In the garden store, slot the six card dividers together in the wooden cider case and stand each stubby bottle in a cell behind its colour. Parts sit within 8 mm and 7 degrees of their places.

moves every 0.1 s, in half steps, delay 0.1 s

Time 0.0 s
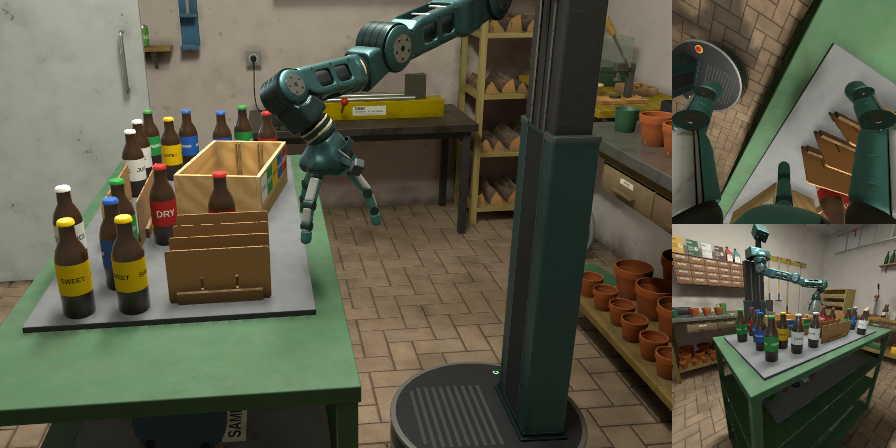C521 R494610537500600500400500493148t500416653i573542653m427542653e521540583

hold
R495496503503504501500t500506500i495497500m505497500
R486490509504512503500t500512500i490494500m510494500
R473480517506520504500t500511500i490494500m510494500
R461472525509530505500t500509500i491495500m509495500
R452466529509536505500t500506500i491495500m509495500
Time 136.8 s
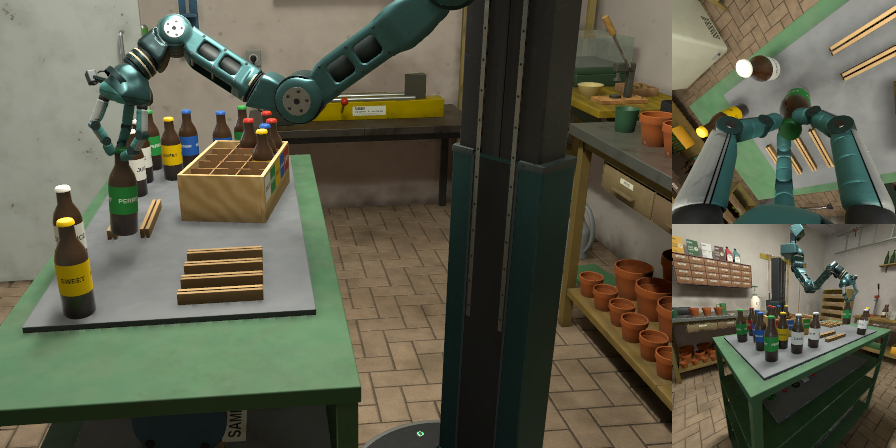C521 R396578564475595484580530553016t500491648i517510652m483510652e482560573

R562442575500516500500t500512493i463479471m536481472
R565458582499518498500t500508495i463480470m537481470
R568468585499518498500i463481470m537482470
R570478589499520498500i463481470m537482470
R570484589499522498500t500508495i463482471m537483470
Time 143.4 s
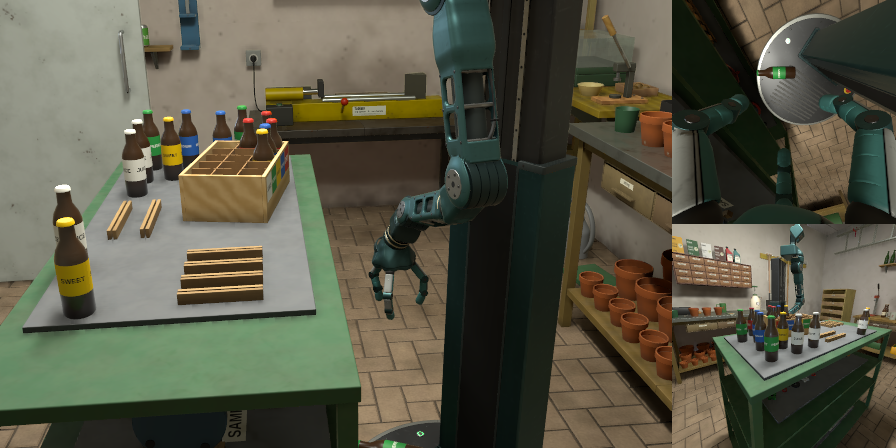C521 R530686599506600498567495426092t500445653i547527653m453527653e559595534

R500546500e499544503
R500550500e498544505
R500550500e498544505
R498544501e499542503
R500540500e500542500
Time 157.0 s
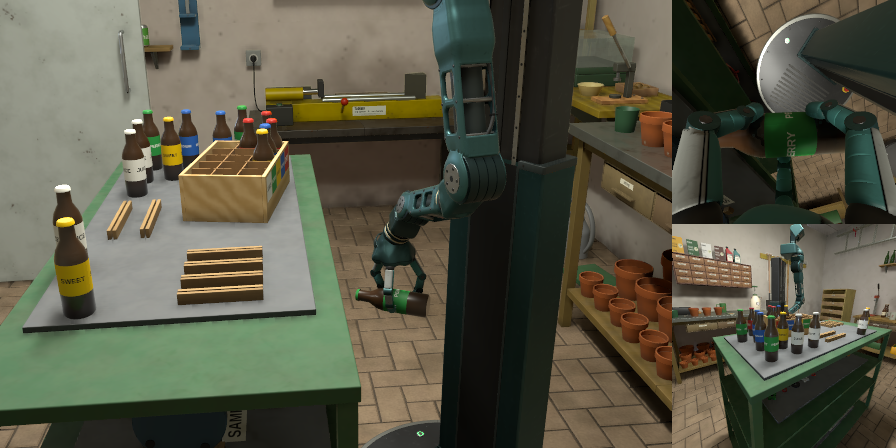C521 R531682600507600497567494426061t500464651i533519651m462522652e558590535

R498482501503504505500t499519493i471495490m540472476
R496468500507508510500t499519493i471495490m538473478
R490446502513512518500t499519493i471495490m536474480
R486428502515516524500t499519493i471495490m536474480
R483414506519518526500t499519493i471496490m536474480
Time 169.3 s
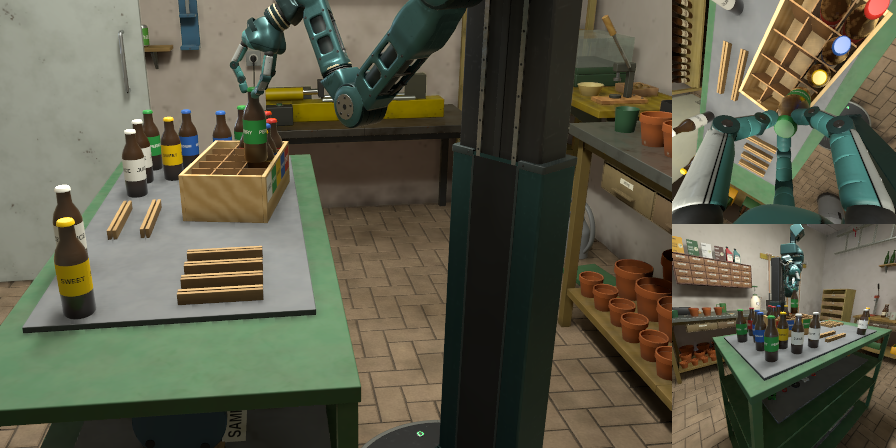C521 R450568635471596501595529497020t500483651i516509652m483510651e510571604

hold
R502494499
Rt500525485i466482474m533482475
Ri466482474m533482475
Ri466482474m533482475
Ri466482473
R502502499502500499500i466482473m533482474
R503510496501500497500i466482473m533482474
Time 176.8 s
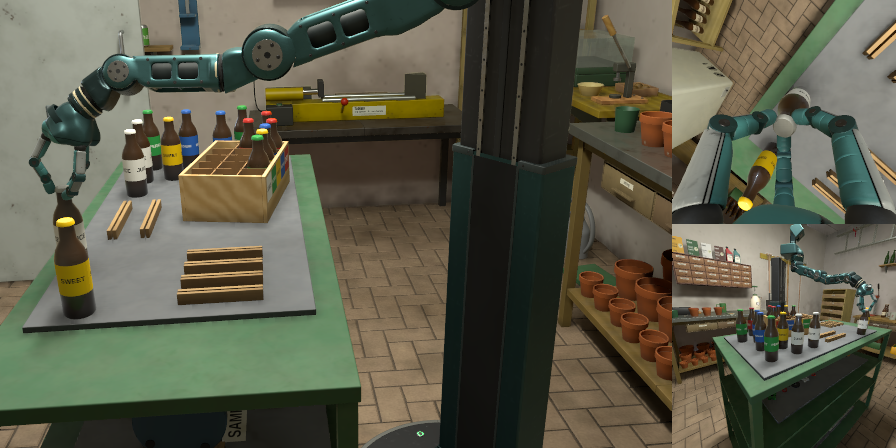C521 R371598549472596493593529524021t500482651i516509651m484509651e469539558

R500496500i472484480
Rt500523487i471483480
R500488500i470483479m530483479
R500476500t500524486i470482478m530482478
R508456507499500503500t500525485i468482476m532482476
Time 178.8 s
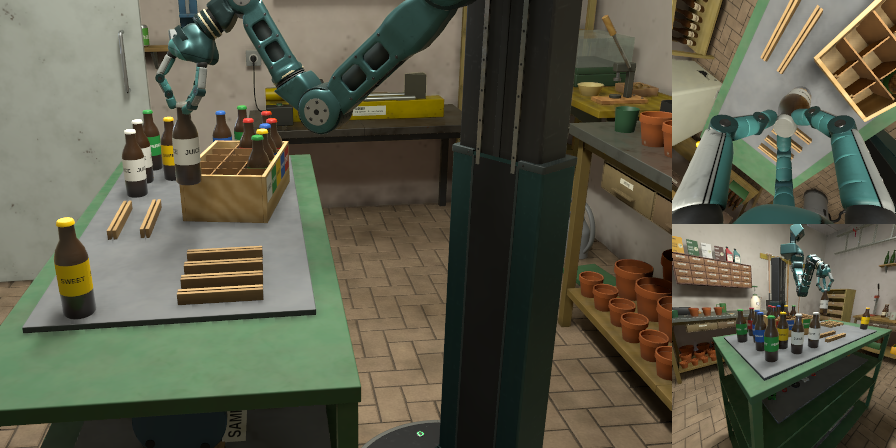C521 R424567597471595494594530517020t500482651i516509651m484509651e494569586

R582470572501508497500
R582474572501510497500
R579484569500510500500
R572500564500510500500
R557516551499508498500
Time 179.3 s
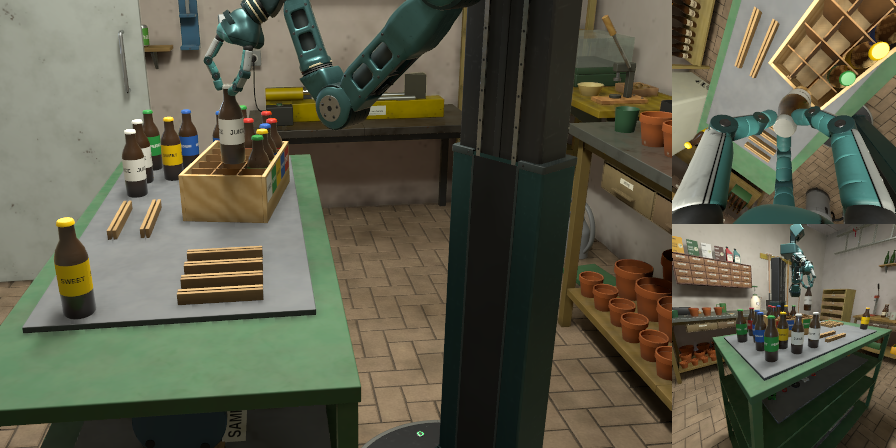C521 R444563615470595497595530509020t500482651i516509651m484509651e504571597

R533526529
R514522511500502500500
R504512503
hold
hold
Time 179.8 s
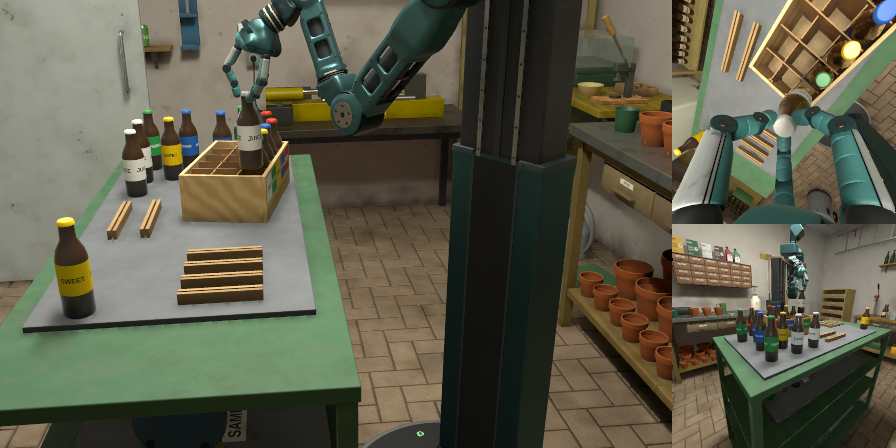C521 R449568619471596498595529507020t500482651i516509651m484509651e509574598

R502496499
R504500498
R504508498
R504516498502500499500t500523487i471482478m529483479
R504518498t500522488i472483480m527484481
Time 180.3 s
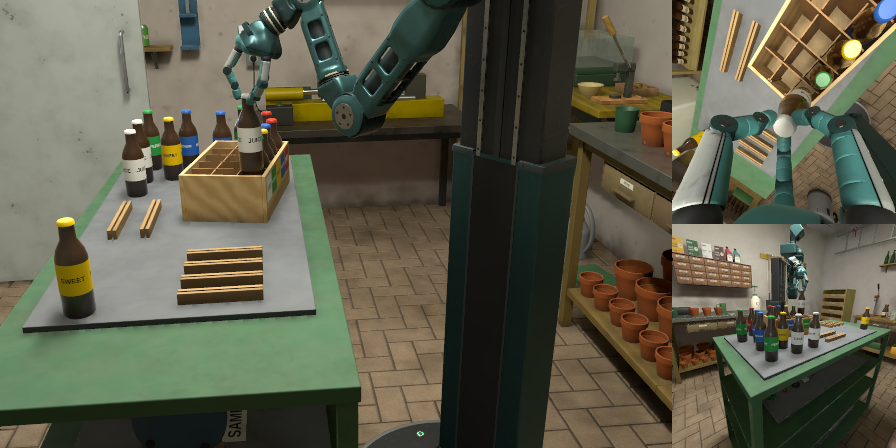C521 R449570619471596498595529507020t500482651i516509651m484509651e510575597

R504526498t500521489i473483481m526484482
R502540499t500520489i474484482m526485483
R502554499i475484483m525485484
R502566499t500519490i475484483m524486484
R502570499i476484483
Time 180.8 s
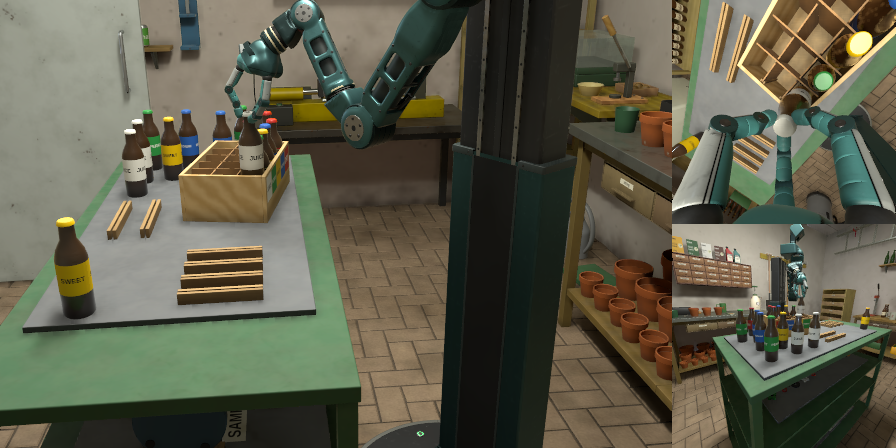C521 R449583619471596498596529507020t500482651i516509651m484509651e516581591

R502566499501500502500i476485484m524486485
R502554499t500518490i477485484
R502536499i477485484
R502518499t500518491i477485485m523486485
R500506500i477485485m523486485
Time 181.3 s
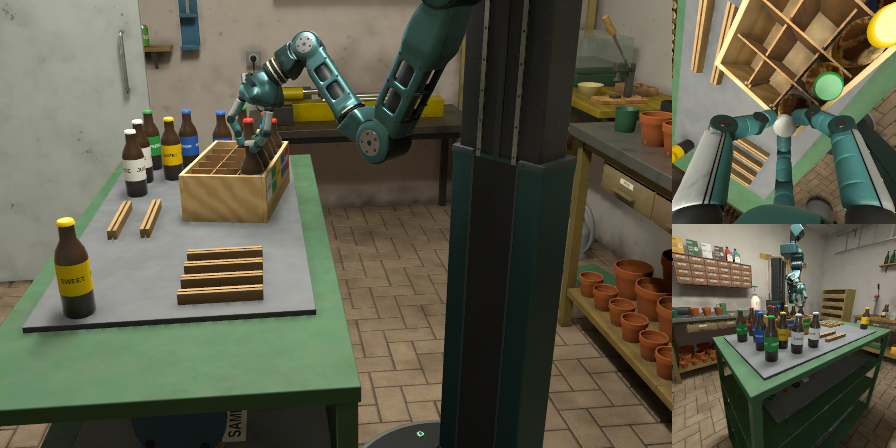C521 R449596619471596498595529507020t500482651i516509651m484509651e522585585

Ri477485484m523486485
Ri477485485
Ri477485485
Rt500511495i486490492m514491492
Rt500502499i497498499m503498499
Rt500499500i501500500m499500500
Rt500499500i501501500m499501500
Rt500498500i501501500m499501500
Rt500498500i501501500m498501500
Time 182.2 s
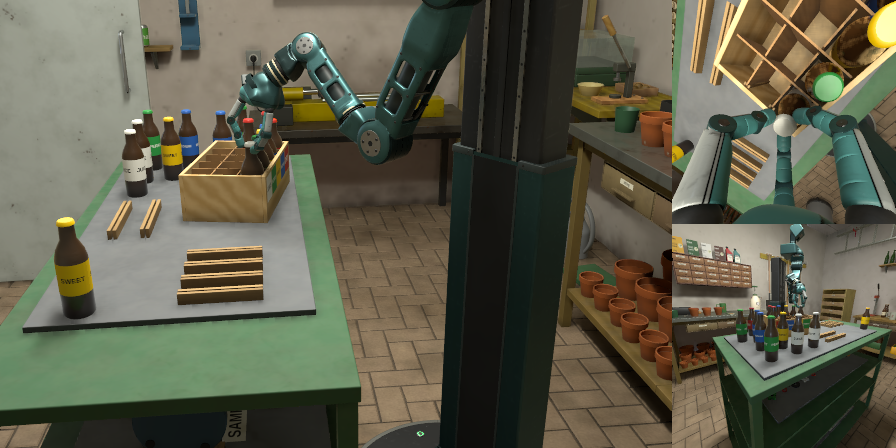C521 R449596619470596499595530507025t500480651i519511651m482510652e522585585

Rt500497500i502501500m498501500
hold
Ri501501499
hold
R500498500
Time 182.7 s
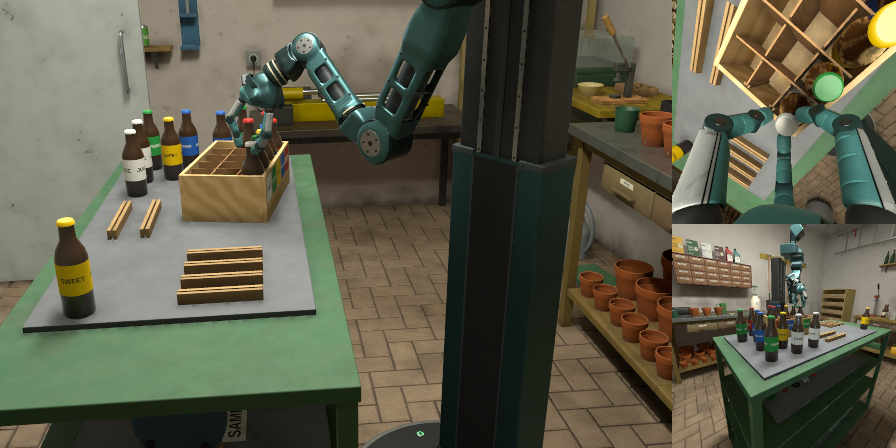C521 R449596619471596498595529507031t500476651i522513651m480512652e522585585

R500486500
R499470498t500501500
R495448489500498500500i498499499
R489432476500494500500
R472440449500486500500t500499500i499500500m499501500
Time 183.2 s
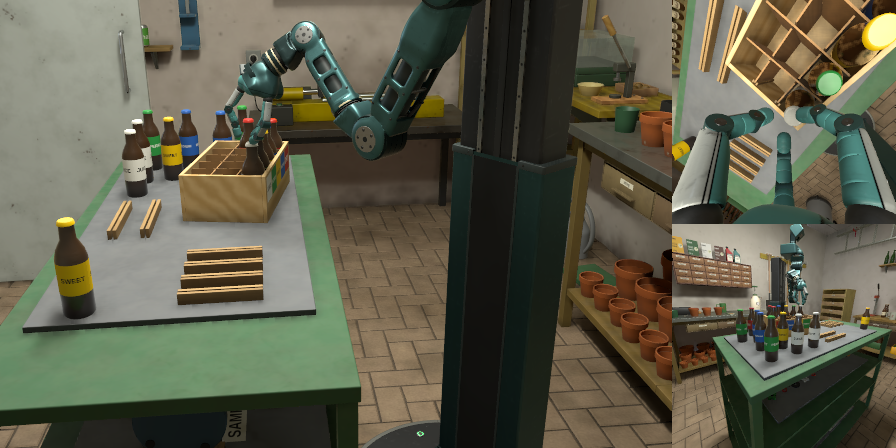C521 R448586617470596498595530509030t500477651i521512650m480512652e517583588

R456458421500480500500t500497500i501501501m498501500
R448480403499474498500t500497501i502501502m497501501
R446496399500472500500
R444506398498474501500t500499501
R444508398498474501500t500499500
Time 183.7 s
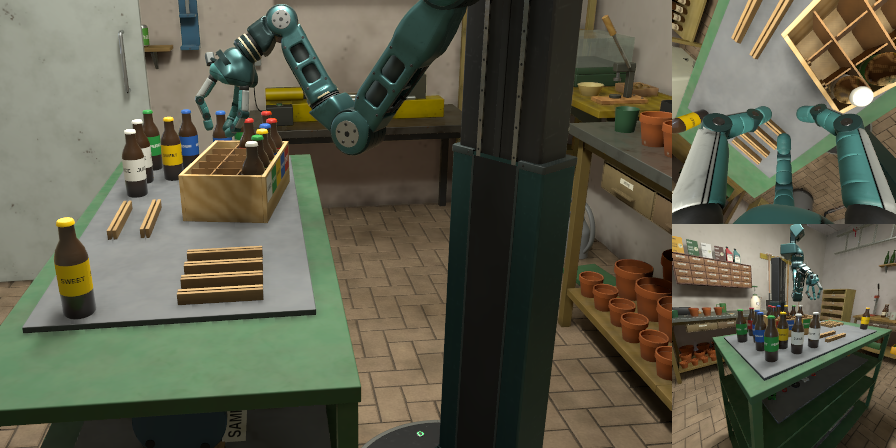C521 R435581593472596492591529530035t500474652i523513652m478513653e507580582

R445510397500474500500
R445510397500474500500
R445510397498476501500
R444508398498478501500
R444508398499478503500
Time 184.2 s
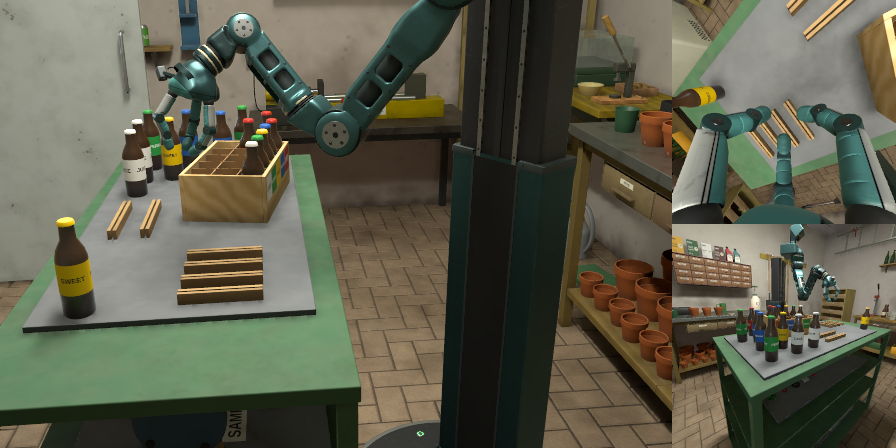C521 R421584565475596485582529549036t500473652i523513652m477513653e498577571

R445508397499478503500
R446508399500480500500
R444508398500482500500
R444510398498482501500
R445508397498484501500
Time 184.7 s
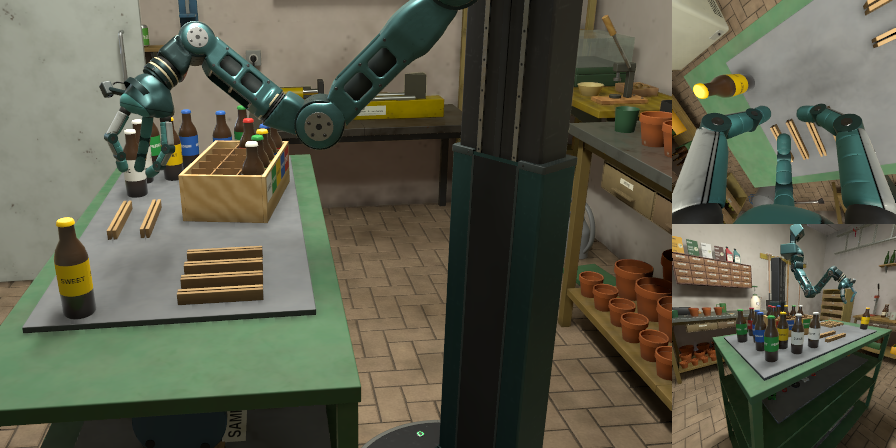C521 R406586538479596481572529563036t500473652i523513652m477513653e488569560

R445508397499484503500
R444508398499484503500
R445508402499486503500
R450506407498488501500
R460506428500492500500
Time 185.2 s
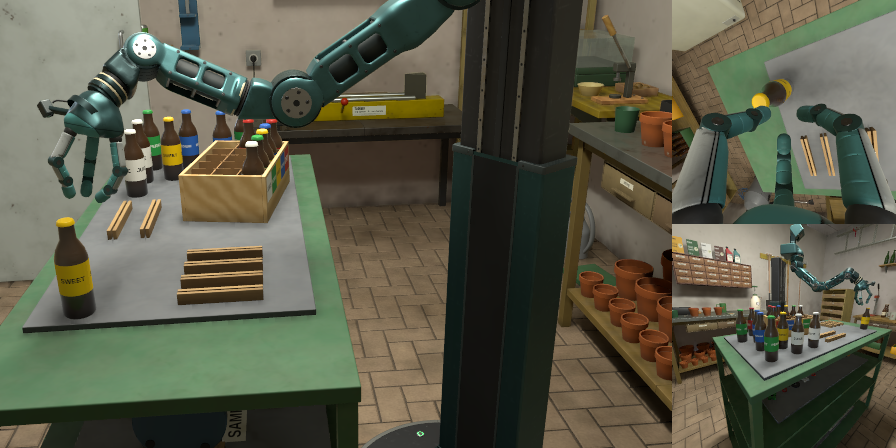C521 R392589511482596478562529573036t500473652i523513652m477513653e477554547

R474502453501494502500
R485500478
R495500494
hold
hold
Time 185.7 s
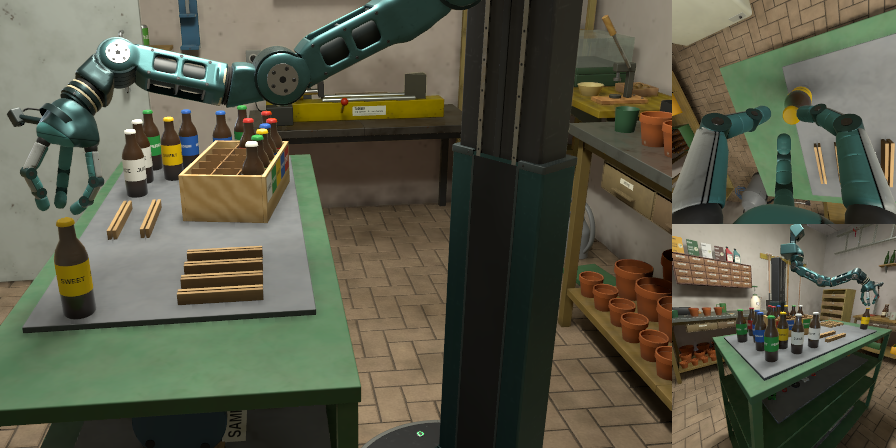C521 R389589504481596478560529574036t500473652i523513652m477513653e474547544

hold
hold
hold
R498500501
hold
hold
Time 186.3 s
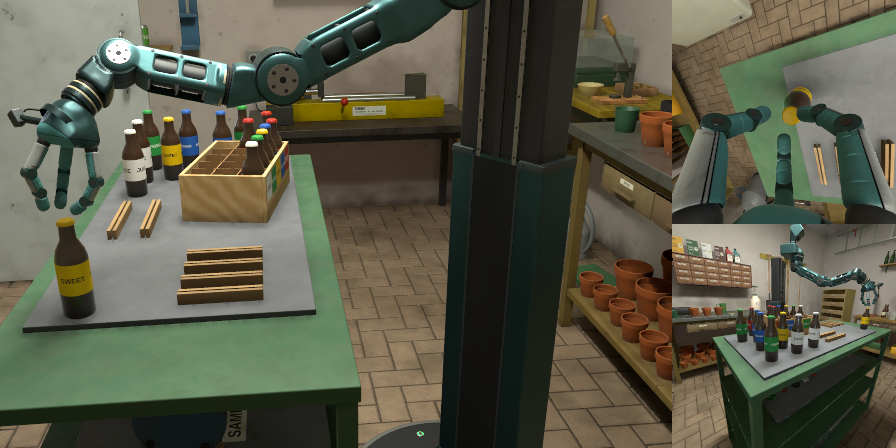C521 R388589504481596478560529574036t500473652i523513652m477513653e474547544

hold
R501516502
R503532501497500499500
R503540501
R500534500t500502500i498499500m503498500
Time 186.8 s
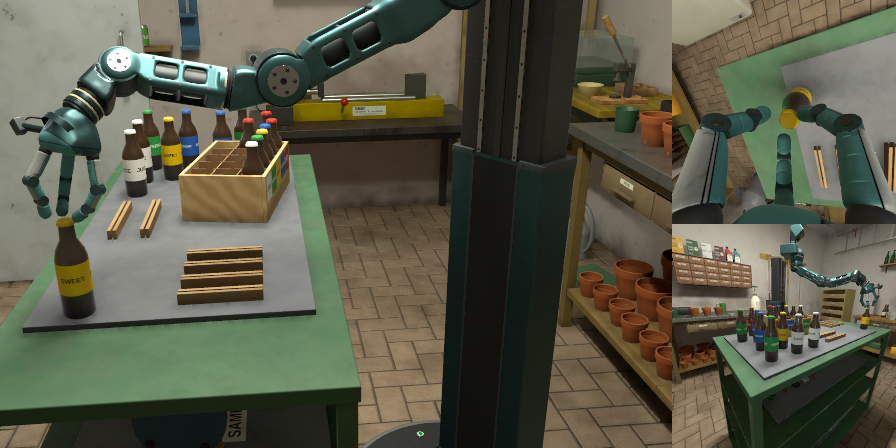C521 R389595505482596477560529574036t500473652i523513652m477513653e474548544

R500522500t500508500i493496500m505497500
R500510500t500510500i491495500
Rt500505500i496497500m505497500
Rt500502500m502499499
Rt500508496i488493493m513492493
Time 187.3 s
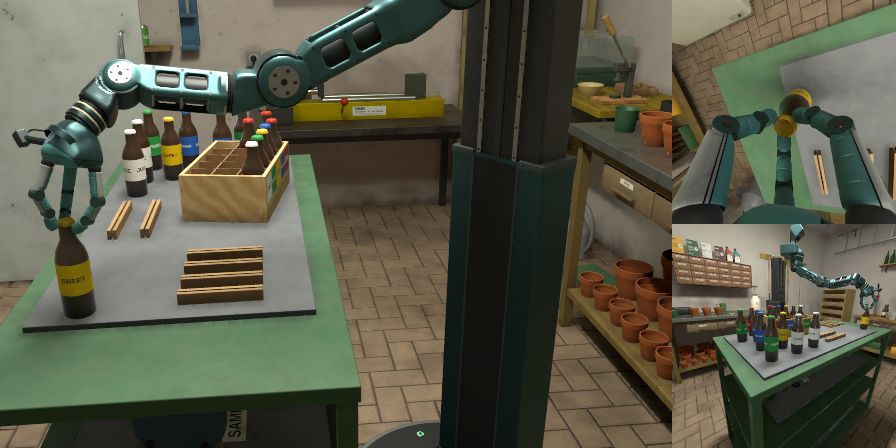C521 R389598505482596477560530574024t500481653i518510653m481511653e474548545

Rt500517491i477487486m523487486
Rt500515492i479488487m521488488
Ri479488488m521488488
Rt500515492i478487487m522487487
R499496498i478487486
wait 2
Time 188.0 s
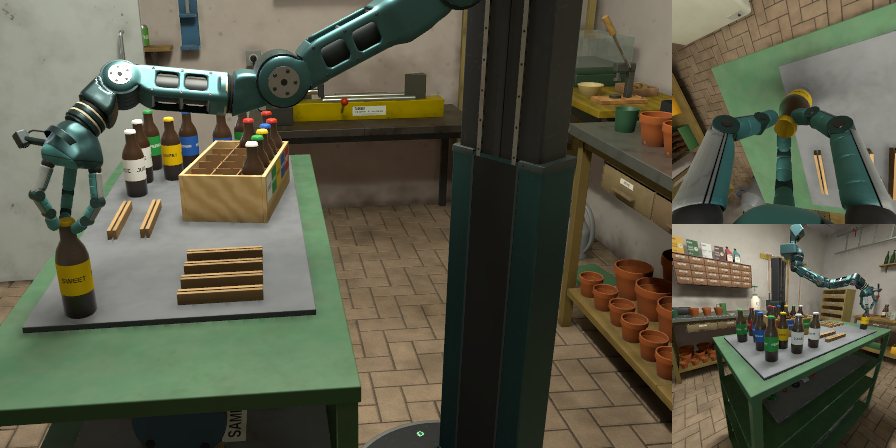C521 R389598505482596477561529574020t500483651i516509652m483510652e474548544

hold
Rt500517491i476486485m524486485
R503488501t500518490i474485483m526485483
R503474501t500521488i471483479m530483479
R508452512t500524486i468481476m533481476
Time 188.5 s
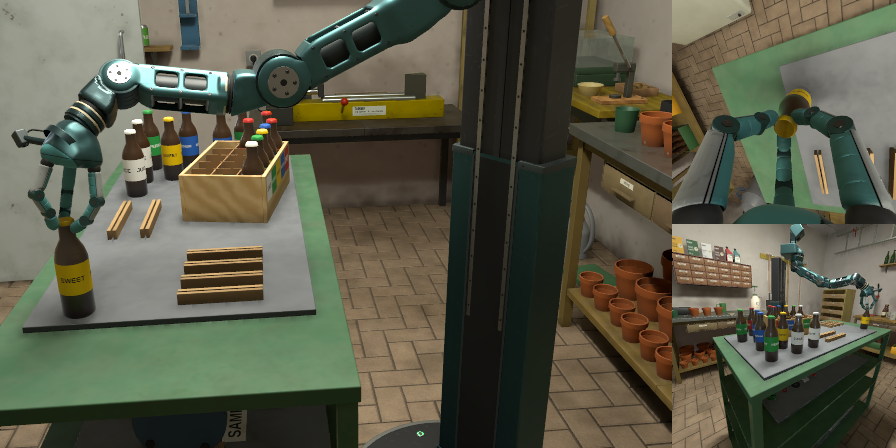C521 R389596504482596477561529574020t500483651i516509652m483510652e475548544

R519434531501504502500t500525485i466481474m534481474
R534428555500506500500
R546436575500510500500
R553452590500512500500
R554468596500514500500
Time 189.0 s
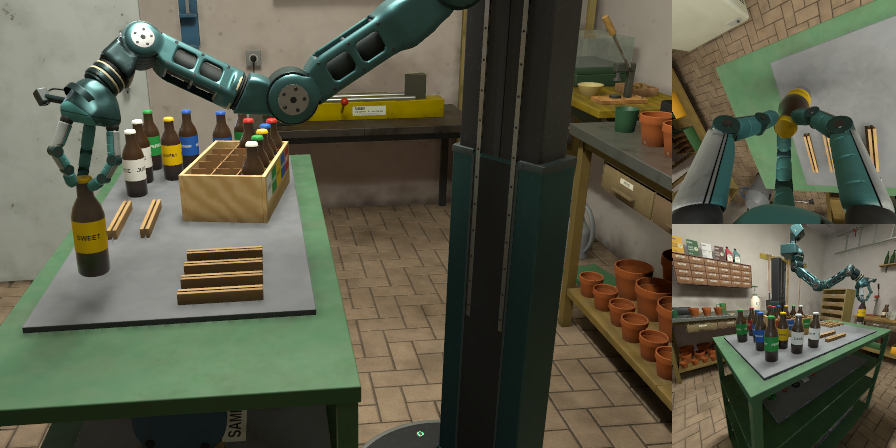C521 R397581520479595478565530570019t500484651i516509652m483510652e480559552

R552474597499514498500
R550476598501516497500
R550478598501516497500
R549478601500518500500
R548476603500518500500
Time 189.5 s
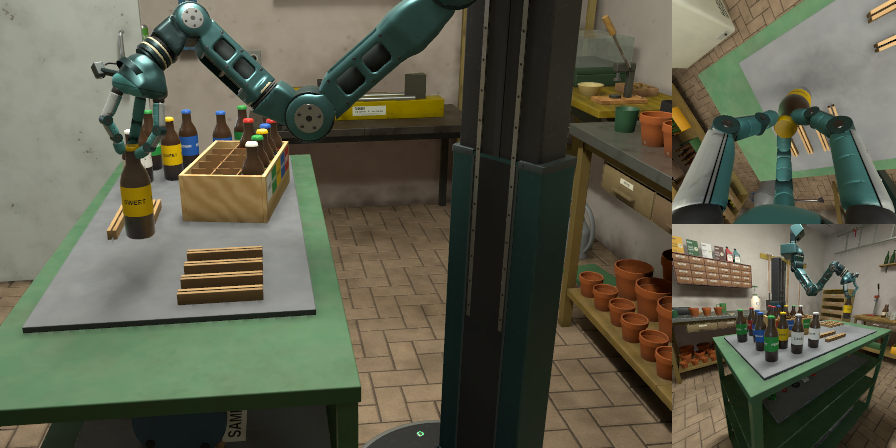C521 R410576545476595481575530559019t500484651i516509652m483510652e488568564

R545476605502520499500
R541476602501520497500
R539478603499522498500
R538478604500522500500
R538478604502522499500
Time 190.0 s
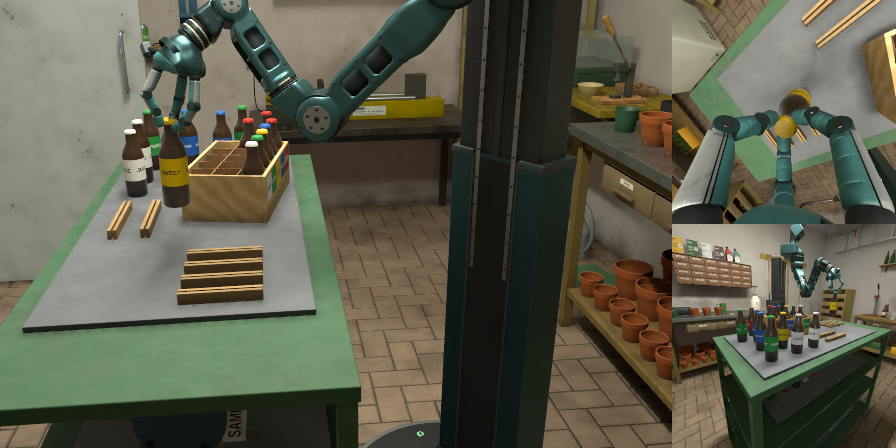C521 R420570573473595486585530544019t500484651i516509652m483510652e492570577

R536476605502524499500
R534476606500524500500
R532476606500524500500
R529476605502524499500
R525476605502524499500
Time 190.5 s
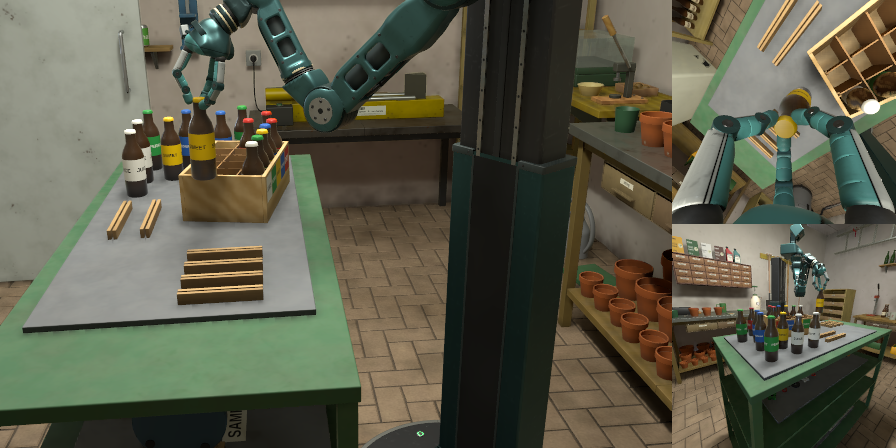C521 R429565601471595492592530525019t500484651i516509652m483510652e496568590

R525476605500524500500
R523476606500522500500
R521478607502522499500m534482474
R520480608502522499500m534482474
R519486606500520500500m534482474
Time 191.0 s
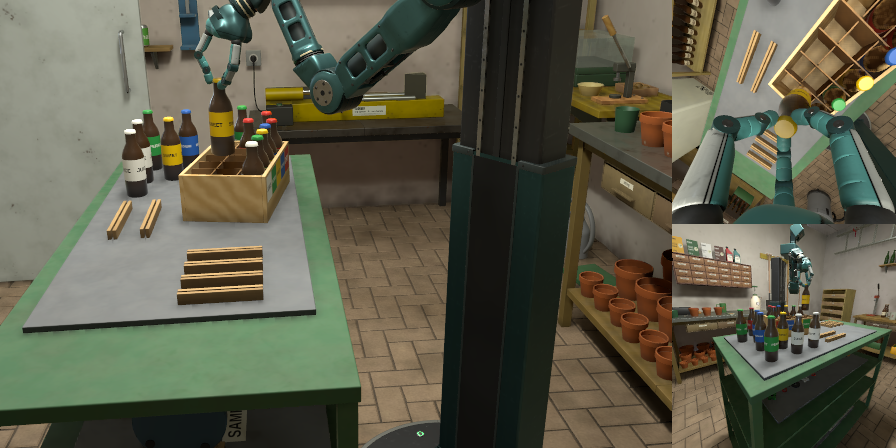C521 R434560630471596498596529505019t500484651i516509652m483510652e499562604

R516502601501518502500m534482474
R513520589503516501500m534482474
R508532565502512499500m534482474
R504532533m535482474
R502524510501502502500m535482474
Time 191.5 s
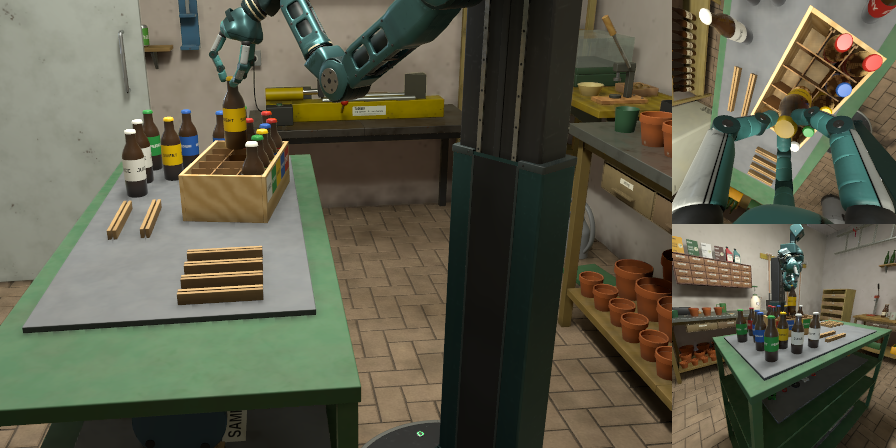C521 R436566650471596501596529494019t500484651i516509652m483510652e503559611

Rm535482474
Rm535482474
R501496497i466481473m535482474
Ri466481473m535482474
R502502499i466481473m535482474
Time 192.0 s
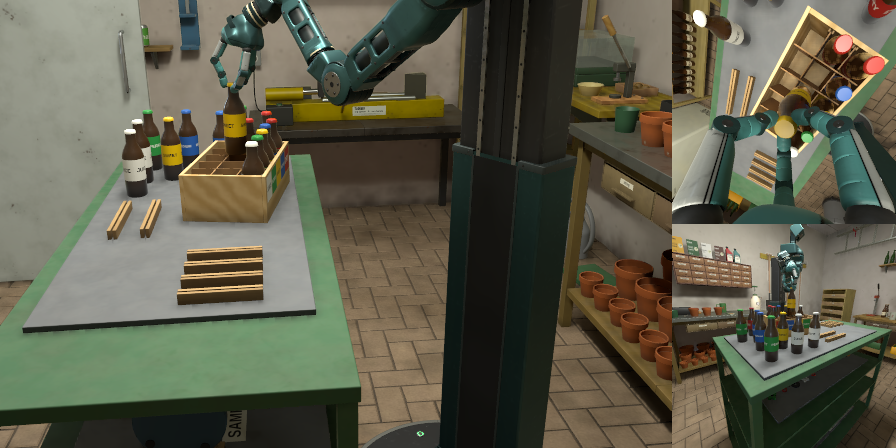C521 R436568650470595502595530493019t500484651i516509652m483510652e504561610

R502508499501500497500i466481474m535482474
R502516499t500522486i468483476m533483476
R502520499t500521488i470484478m531484478
R502528499t500520488i471484479m530485479
R502542499t500520489i471484480m530485480
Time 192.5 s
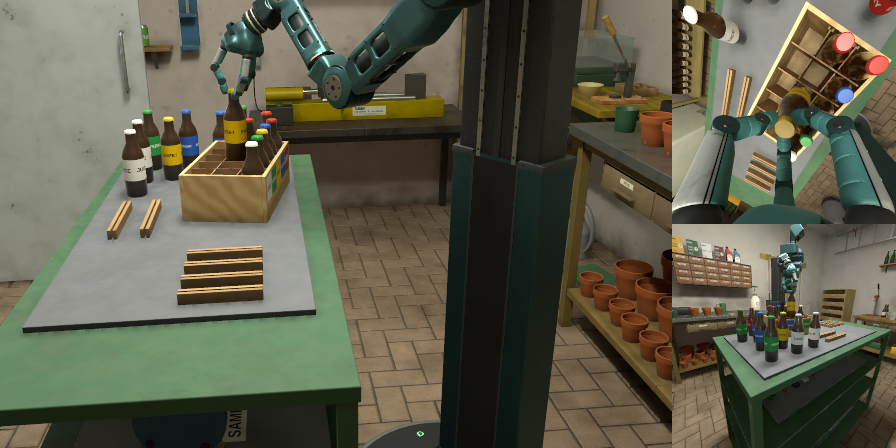C521 R436573650472596502596528494020t500484651i516509652m483510652e505563609

R502556499t500519489i471485480m530485480
R502566499i471485480m530486480
R501568497t500519490i472485481m529486481
R501566497i471485481m529486481
R502552499i471485481m529486481
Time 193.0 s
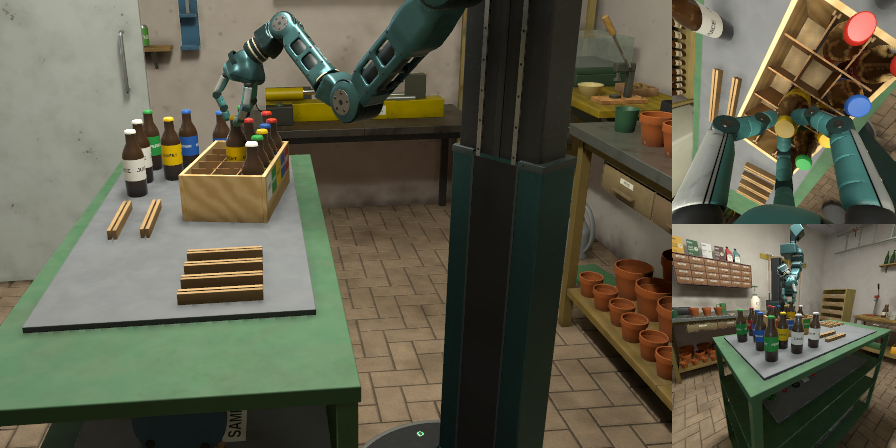C521 R436591650472596502596528494020t500484651i516509652m483510652e509570604

R502534499i472485481m529486481
R502516499i472485481m529486481
Rt500518490i472485481m529487481
Ri473486482m528487482
Ri473486482m528487482
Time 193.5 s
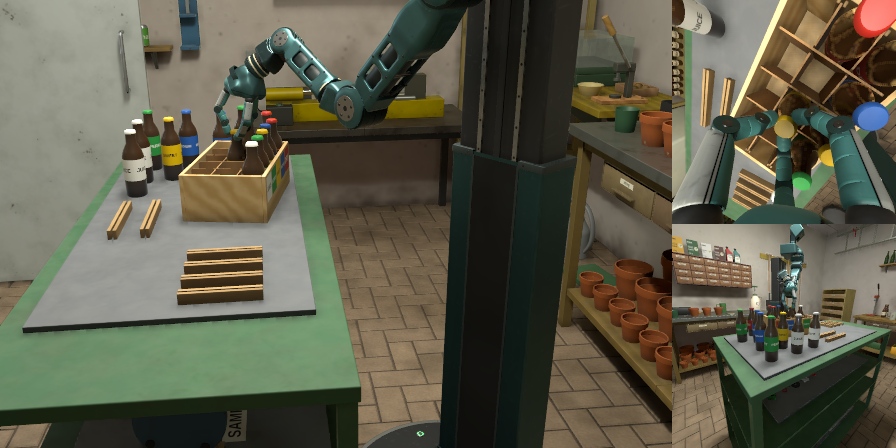C521 R436596650471596502596529494020t500484651i516509652m483510652e510572603

R502500499i472486481m528487482
R502502499t500509495i485492492m515493492
R502500499t500500501i499500500m501500500
Rt500499500i501500500m499500500
Rt500499500i501501500m499501500
R499496498t500498499i501501499m499501499
R499486498t500498500i502501500m498501500
R500468500t500494500i505503500m496503500
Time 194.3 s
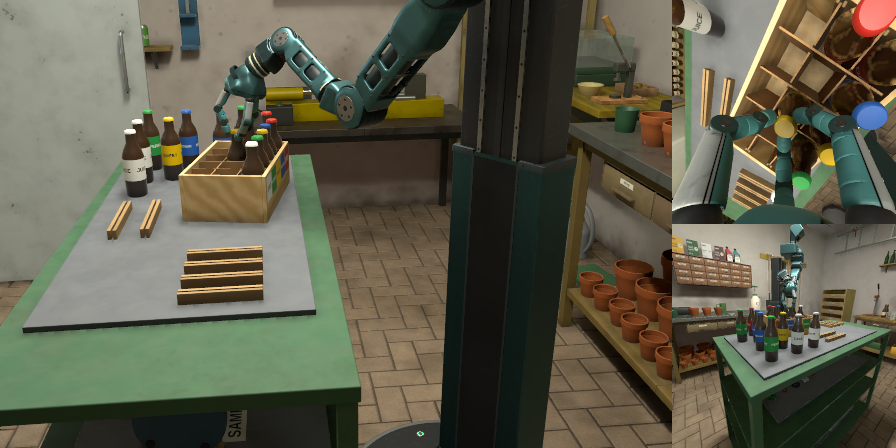C521 R436596650472596502596528494026t500480651i519511652m480511652e510571603

R500450500t500494501i505503500m496503500
R502448499m498501500
R500460500i501501500
R500476500t500499500
Rt500499500
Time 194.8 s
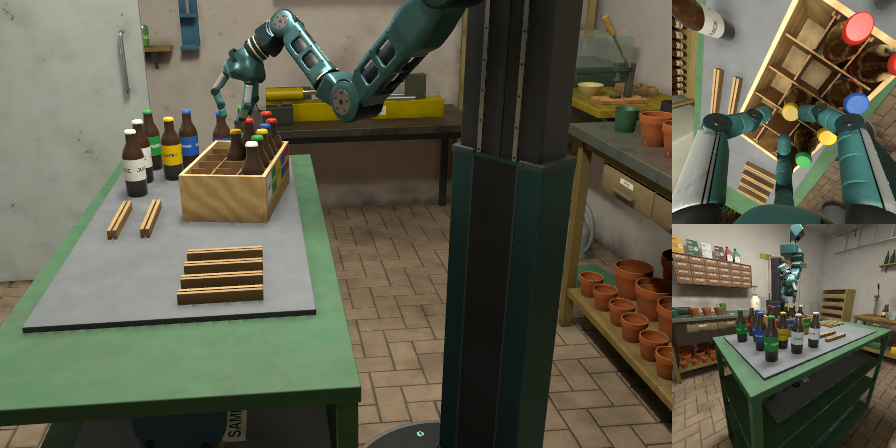C521 R436585650471596502596529494037t500474652i524514652m477513652e508568606

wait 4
R500502500
hold
hold
hold
B498500502
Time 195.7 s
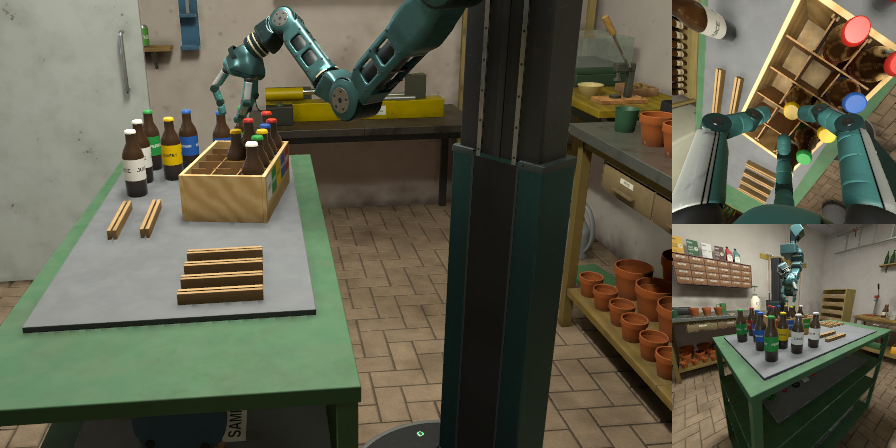C521 R437585650472596502596529494037t500474652i524514652m477513652e508568606

B491500509
B480500518
R504498503 B469499529
R506496504498500501500 B460499538
B451498545
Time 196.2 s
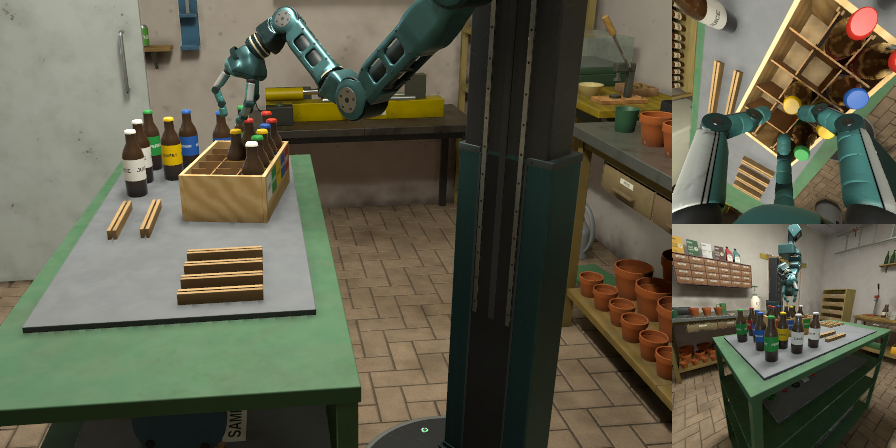C521 R439585647472596500596528501037t500474652i524514652m477513652e514568609

B444497551
B439497557
R500502500 B434496560
B431496563
R501500502 B430496564
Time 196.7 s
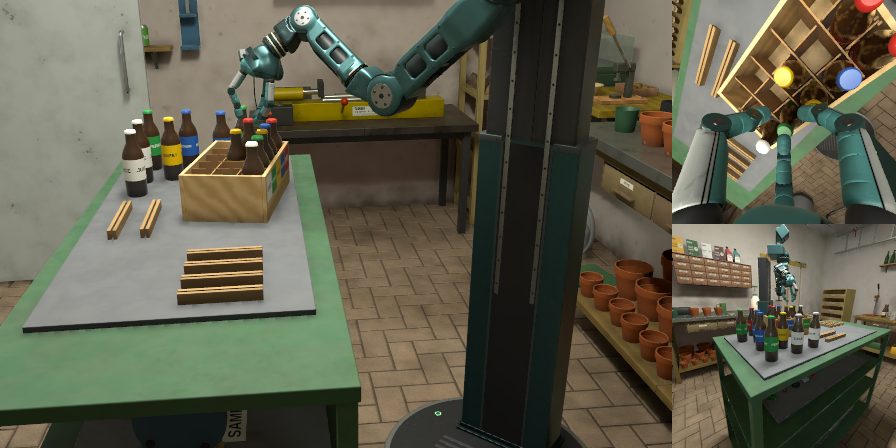C521 R450585642472596494593528521037t500474652i524514652m477513652e531568620

B431496563
R498500501 B433496562
B437496558
B443497552
B450497545
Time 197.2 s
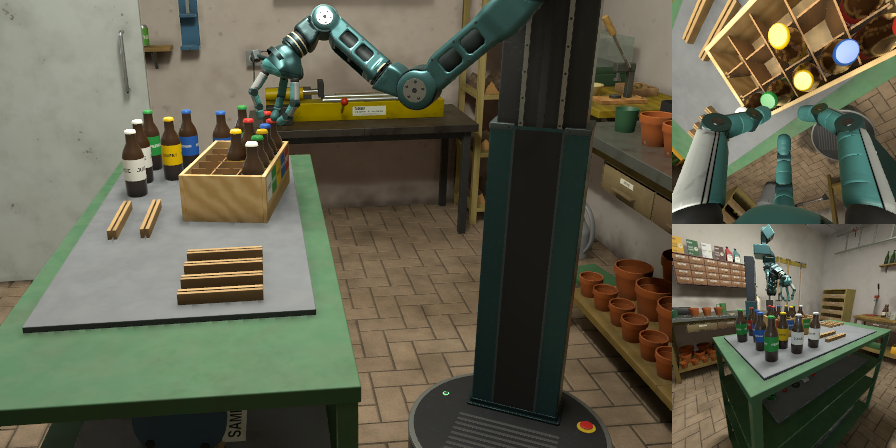C521 R462584640474596487586529541037t500474652i524514652m477513652e546568636

B457498538
B466498530
R499500498 B476499521
B487499512
R497502499 B496499502
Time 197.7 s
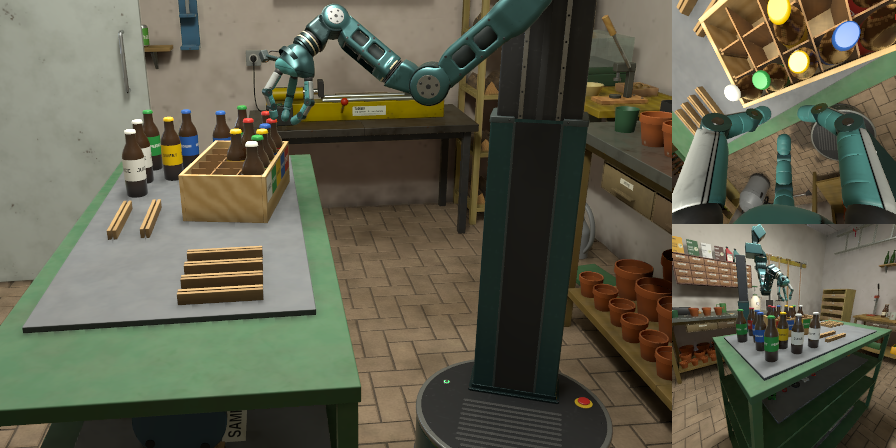C521 R468584641476596485582529550037t500474652i524514652m477513652e551568645

B500499495
B501499488
B500499480
B500499472
B500499464
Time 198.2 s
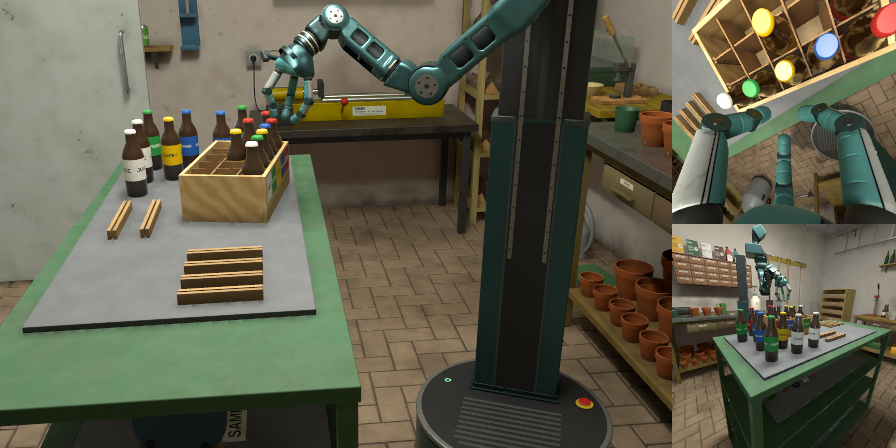C521 R467585649475596486585528545037t500474652i524514652m477513652e551568649

B500499457
R500500500 B500499451
B500499445
B500499439
B499499433
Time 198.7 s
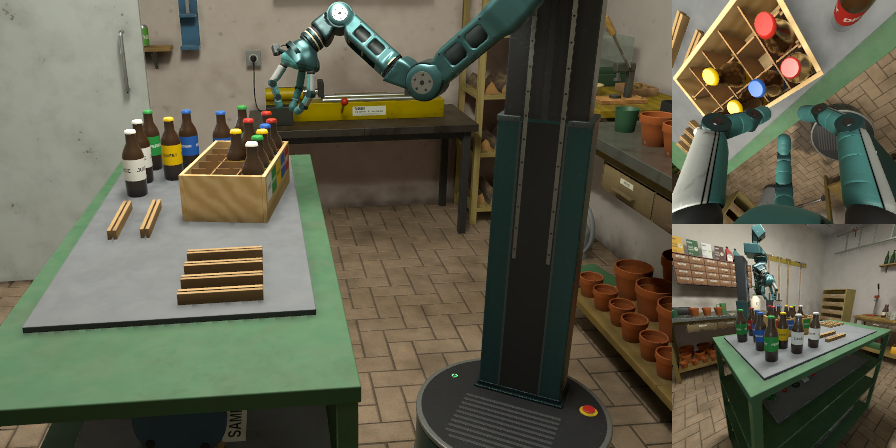C521 R469585677473596491592528529037t500474652i524514652m477513652e552568661

B499499428
R501500502 B500499424
B500499421
B499499419
R500498500 B499499416
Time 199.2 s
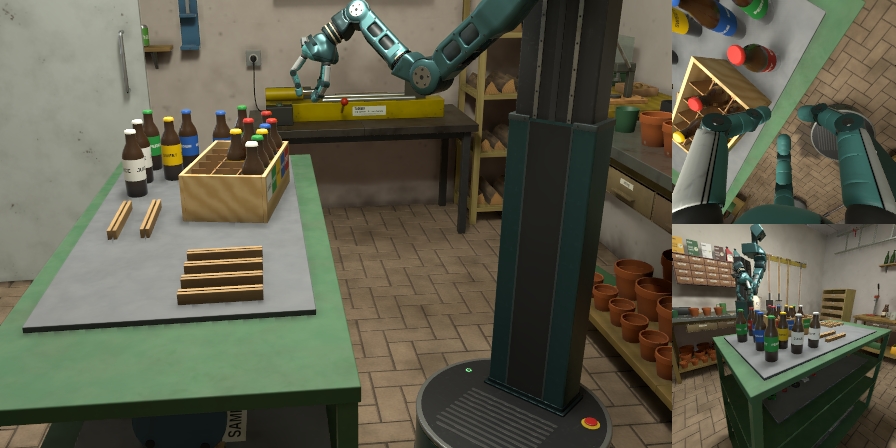C521 R482585717472596499596528502037t500474652i524514652m477513652e557568679

R501498502500502500500 B499499414
B499499413
B499499413
B499499413
B499499416
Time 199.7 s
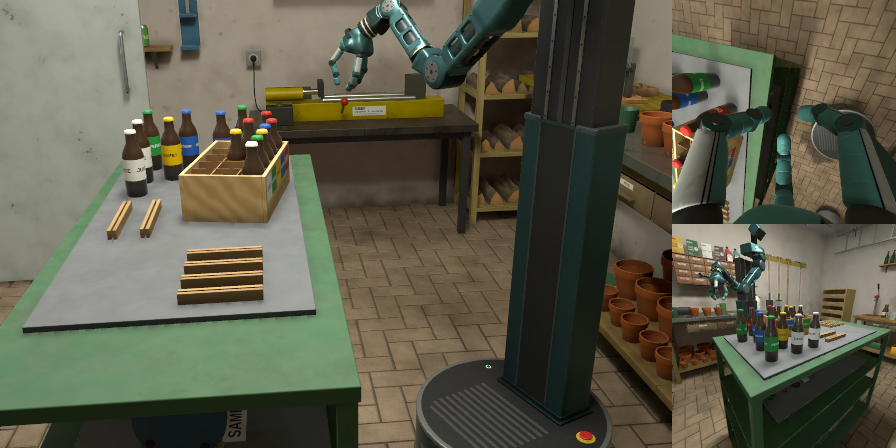C521 R510584756473596508591528471037t500474652i524514652m477513652e569568696

B499499418
B499499421
B499499424
B499499428
B499499433
